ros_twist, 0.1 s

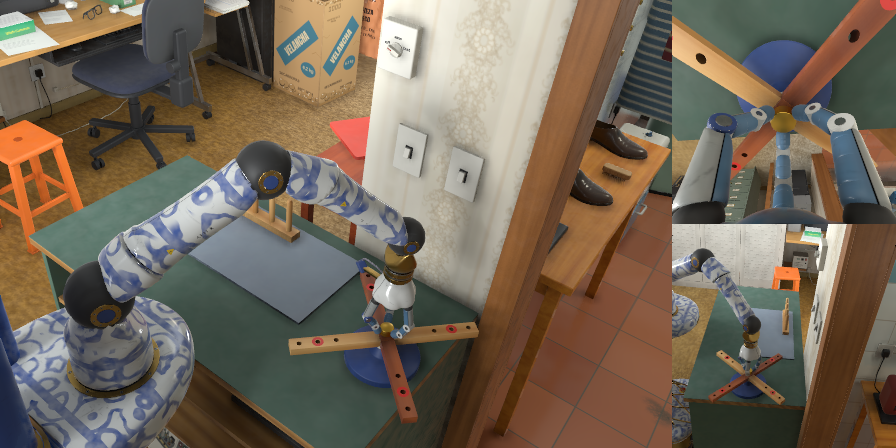R 525 -296 99, 0 2 -100, 82 -57 -1, 25, tips 0 -21 146, 18 9 146, -19 9 146. Base. Camera -348 -728 1114, 65 44 -61, 61 -79 8

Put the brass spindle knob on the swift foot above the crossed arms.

twist: {linear: {x: 0.002, y: -0.010, z: 0.000}, angular: {x: 0.04, y: 0.09, z: -1.98}}
gripper: {position: 0.011}
thumb: {thumb_x: 0.000, thumb_y: 0.000, thumb_z: 0.000}
index: {index_x: 0.000, index_y: 0.000, index_z: 0.000}
middle: {middle_x: 0.000, middle_y: 0.000, middle_z: 0.000}
cmd_vel: {linear: {x: 0.000, y: 0.000}, angular: {z: 0.00}}
